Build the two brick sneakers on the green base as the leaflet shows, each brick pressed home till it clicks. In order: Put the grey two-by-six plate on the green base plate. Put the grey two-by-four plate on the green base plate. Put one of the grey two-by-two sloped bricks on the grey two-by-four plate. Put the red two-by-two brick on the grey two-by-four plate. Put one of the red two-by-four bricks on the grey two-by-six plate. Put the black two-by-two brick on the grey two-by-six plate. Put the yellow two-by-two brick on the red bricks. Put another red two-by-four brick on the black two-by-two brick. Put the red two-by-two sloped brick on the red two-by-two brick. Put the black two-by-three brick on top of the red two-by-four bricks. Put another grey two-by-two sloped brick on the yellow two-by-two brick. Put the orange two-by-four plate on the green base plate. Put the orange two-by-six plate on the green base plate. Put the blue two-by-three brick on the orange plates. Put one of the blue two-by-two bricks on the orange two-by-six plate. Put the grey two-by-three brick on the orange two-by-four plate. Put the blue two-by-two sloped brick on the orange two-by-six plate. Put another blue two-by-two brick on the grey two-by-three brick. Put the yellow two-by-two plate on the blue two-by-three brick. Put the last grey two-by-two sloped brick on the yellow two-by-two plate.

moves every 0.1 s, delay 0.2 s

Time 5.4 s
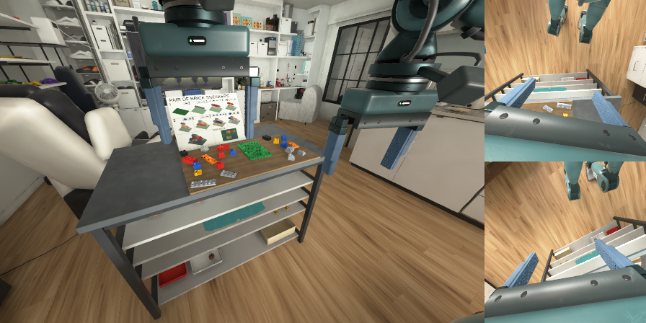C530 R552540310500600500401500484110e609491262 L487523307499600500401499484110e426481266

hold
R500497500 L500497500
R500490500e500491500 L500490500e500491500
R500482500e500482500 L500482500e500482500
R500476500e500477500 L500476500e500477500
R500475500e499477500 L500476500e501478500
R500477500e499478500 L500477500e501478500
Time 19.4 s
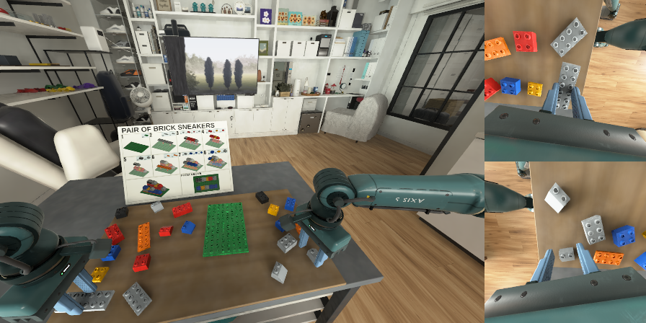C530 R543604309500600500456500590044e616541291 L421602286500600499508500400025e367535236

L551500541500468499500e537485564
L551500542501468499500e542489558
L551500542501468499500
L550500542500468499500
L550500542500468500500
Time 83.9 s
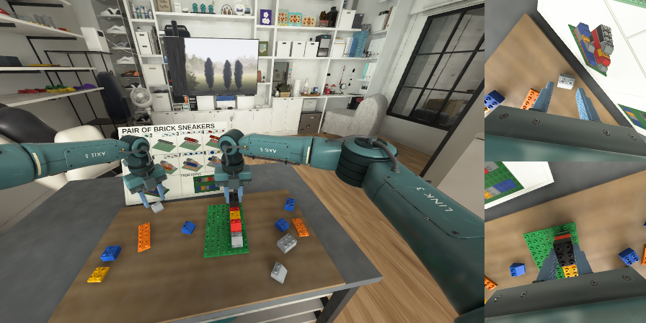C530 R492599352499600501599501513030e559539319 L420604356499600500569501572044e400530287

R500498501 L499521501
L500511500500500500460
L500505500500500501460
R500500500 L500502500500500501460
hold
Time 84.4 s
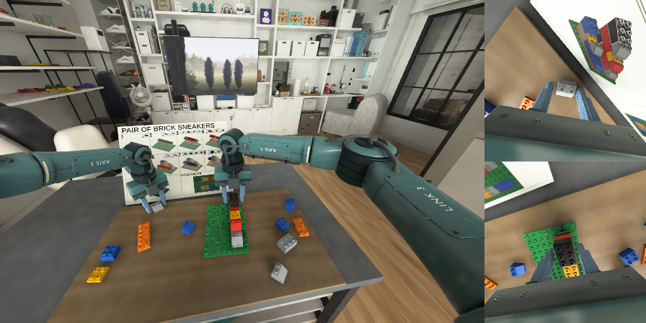C530 R492598352499600500599501513044e560539318 L420611356499600500569501572040e401534287

R500498500
R500492500
R500485500
R503481499
R507482498500500500485 L500499500
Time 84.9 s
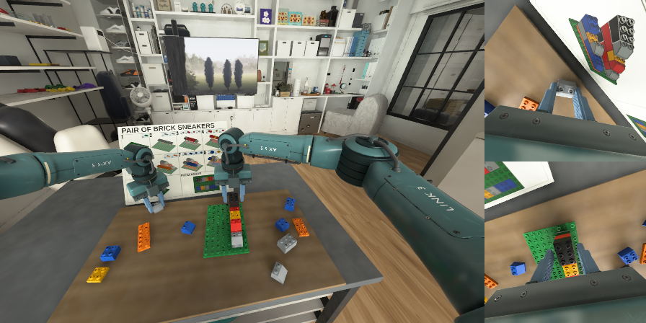C530 R492597351499600500599501513044e560538318 L420612356498600500569501572031e401534287

R513489496 L501494500
R518496494 L505486500500501500500
R527500492 L515477497500504500500
R533502491 L526470495500507500500
R538505489 L540467492500511500500
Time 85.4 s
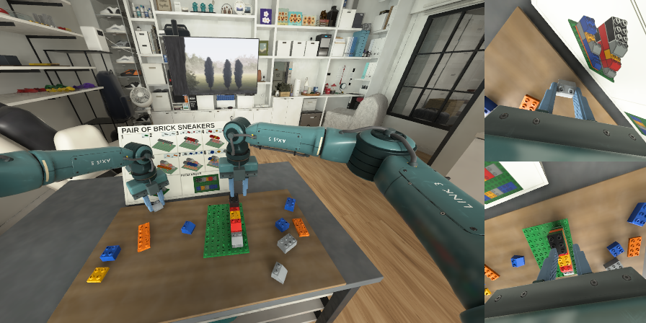C530 R497590350499600501599501513029e566535317 L421609356498600500570501572031e401533287

R541508488500501500500 L552467489500514500500
R542511488 L558470487499516500500
R542512488 L563472487499517499500
R542512488 L564482487500517499500
R542512487 L564492486500517500500
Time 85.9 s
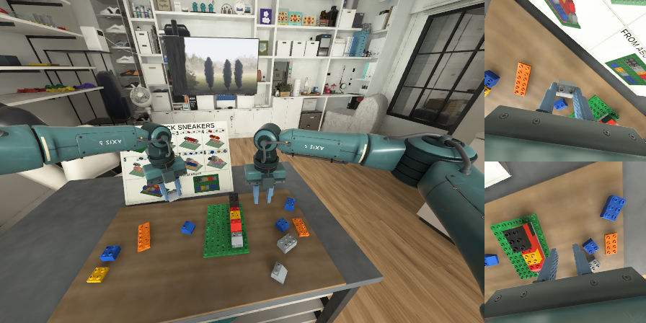C530 R517593344499600501599501512029e586536312 L443592351498600500583502555031e407523288

R539512488 L562498486500517500500e535495511
R536512490 L562499487500517499500
R530512491500501499500 L555500489500515499500
R522511493 L544502491500512500500
R514509496 L530510494500508500500
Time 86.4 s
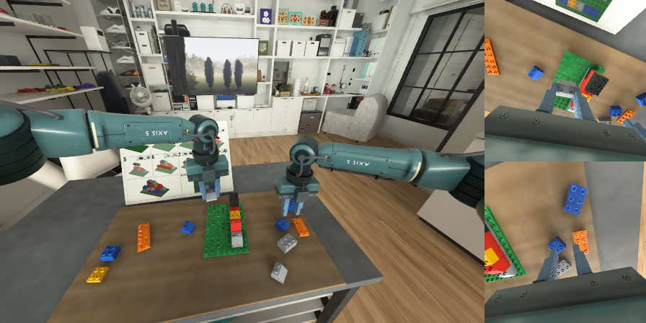C530 R539599338499600501599501512029e605540301 L478587345499600500597501526031e424519294

R509506498e505499495 L518518496500505499500
R504503499 L508523498
L502521500
L500513500
hold
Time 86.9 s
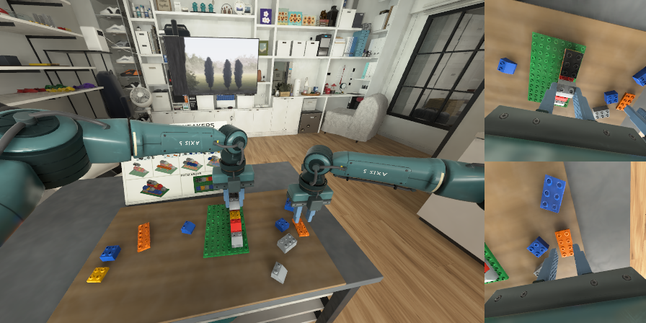C530 R546604336499600501599501512029e610541296 L493594342499600500599501512031e435523297

L500500500
hold
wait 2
L500503503
L499506505
L498505503500501500500
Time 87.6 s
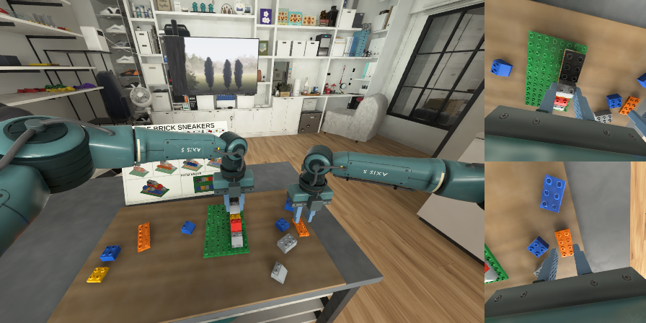C530 R546604336499600501599500511029e610541296 L493597342499600500599501512031e435525298

L497501501
L500501501
L504501501
L503507500
L500512499
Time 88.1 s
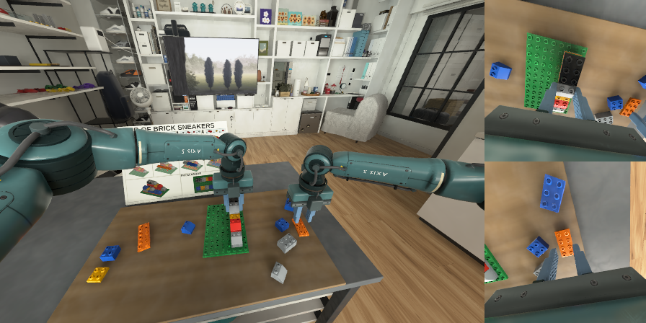C530 R546604336499600501599500511029e610541296 L492598343499600500599501511031e435526298

L499512498500500500500
hold
L499511498
hold
R500502501 L499510498499500500513
R500512501 L499505499
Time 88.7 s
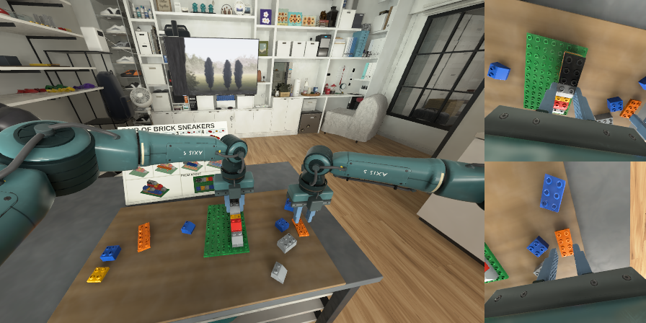C530 R546604336499600501599501511029e610541297 L493599343499600501599501512031e436526298

R500521501 L500499500
R500519500 L501492500
R500512500500500500471
R500505500
hold
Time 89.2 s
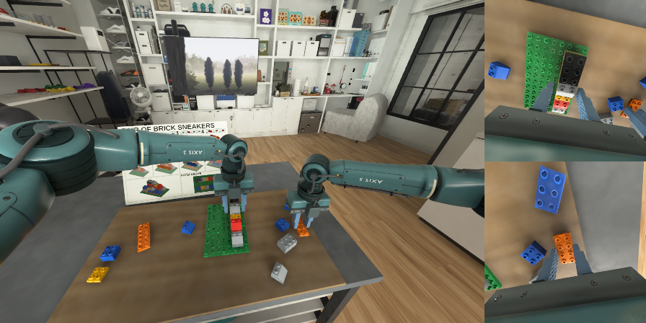C530 R546611336499600501599501511029e610544297 L493599342499600500599501512044e435526298

hold
R500503500 L500499501
L500492501
L500484500
L498481500
R500502500 L493482499500499500486
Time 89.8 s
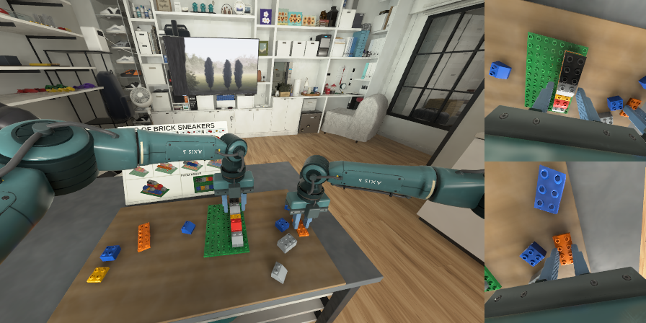C530 R546611336499600501599501511025e610544297 L493598343499600500599501512044e435526298

R500496500 L478489496500497500500
R500488500 L463496493500494500500
R495477501 L448500490500492500500
R489469502 L439503487500491500500e449491481
R479467503 L436508486500491500500
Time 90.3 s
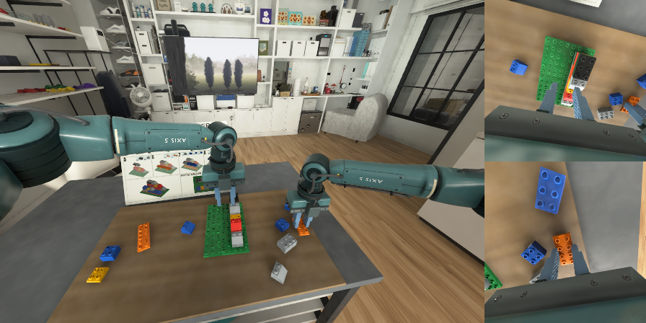C530 R546609336499600501599501511025e610543297 L484590341499600501599501516030e426520295

R470467505 L435513486500490500500
R458469507 L436517487499490500500
R449472509500499501500e459484526 L436518487499491501500
R442481510e450486527 L438519488500491501500
R438491511 L442518489500491500500
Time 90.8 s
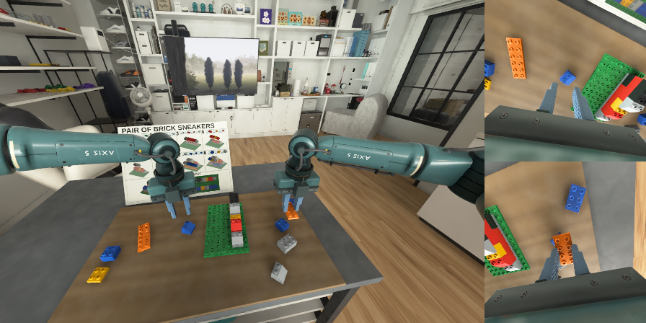C530 R533592338499600501599500511025e601537304 L450596333500600500594500533030e399520282

R436498511500500500500 L456515491500493500500
R437500511 L473510494500496501500
R440500511 L488504497
R445502510 L496501499
R455510508
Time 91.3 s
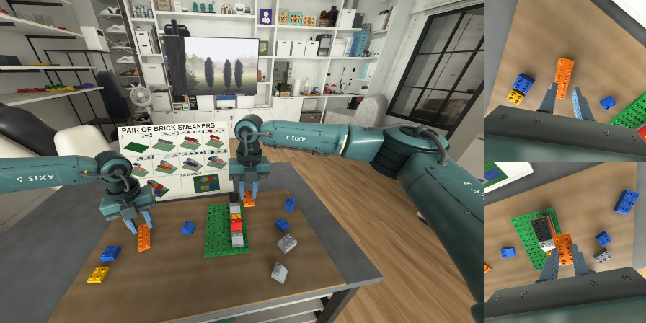C530 R500587343500600500599500512025e571533316 L424604327499600500589500546030e384525269

R465520507501499500500
R477535505
R486544503
R495540502
R499527501
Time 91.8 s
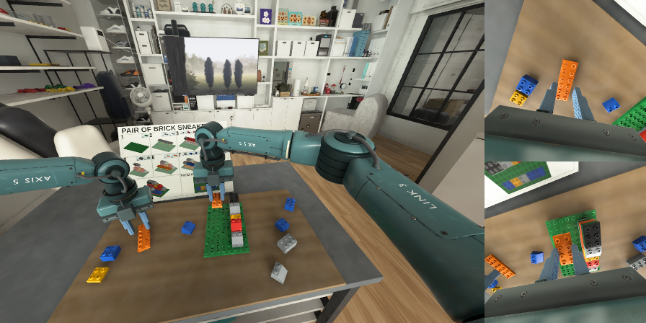C530 R478595347500600500599500513025e547537318 L423604327499600500589501546030e383525269

R501513501 L500500500
R500504500
hold
R500500500
hold
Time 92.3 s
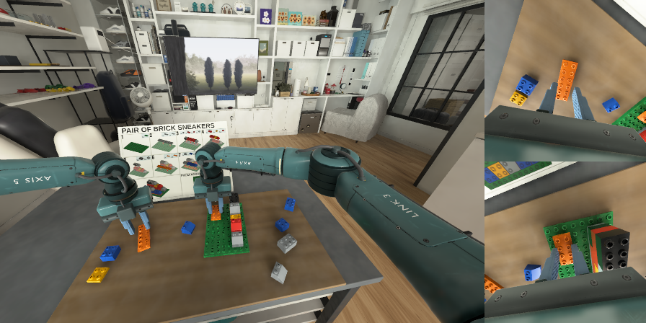C530 R476607348499600501599501513025e545544318 L423604327499600500589501546030e383525269

R500503500
R500506499
R501505501
R501502503
R500502502
R498501500
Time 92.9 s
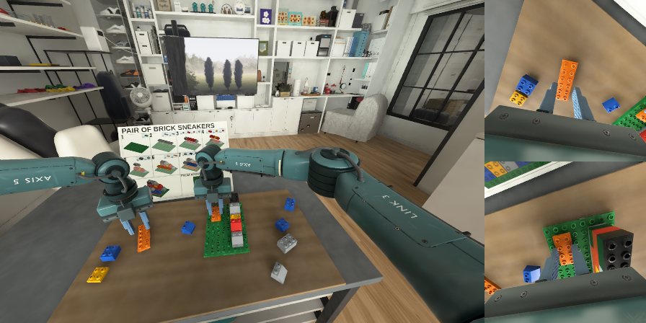C530 R476608348499600501599501513025e545545318 L423604327499600500589501546030e383525269

R499505500
R500509500
R500513500
R501517500
R501515500
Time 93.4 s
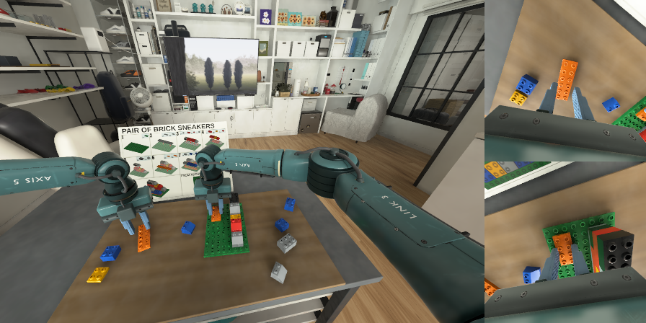C530 R476609348499600501599501513025e545545318 L423604327499600500589501546030e383525269

R501515500
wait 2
R500507500499500500519 L499512501
R500501500 L499522501499499499500e502507505
R500500500 L499521501e503504505
L501511501500500500470e502504504
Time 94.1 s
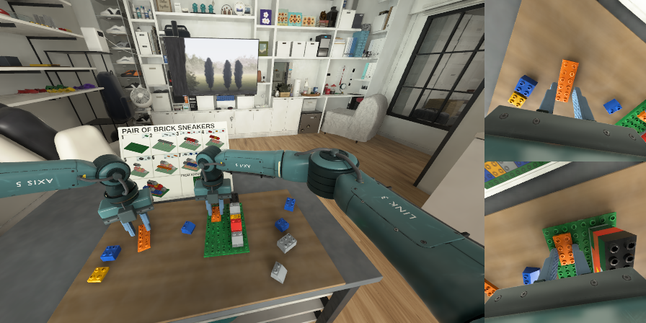C530 R476609348499600501599501513032e545545318 L423607327499600500589501546030e383526269

L500504500e501502502
hold
hold
R500498500
R500489500
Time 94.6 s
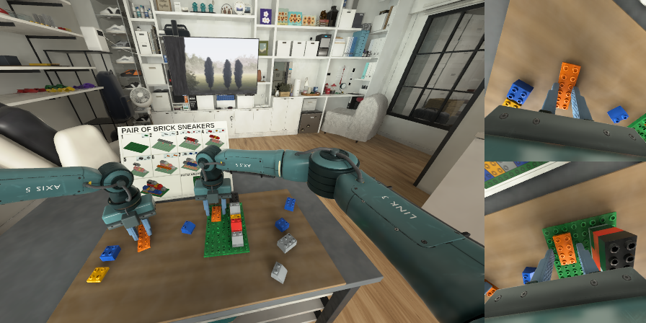C530 R476609348499600500599501513044e545545318 L423611327499600500589501546025e384527271

R500478500
R499465500
R500458500 L500500500
R506462501500501500500 L501493500
R514473502500503500500 L505483500500501500500
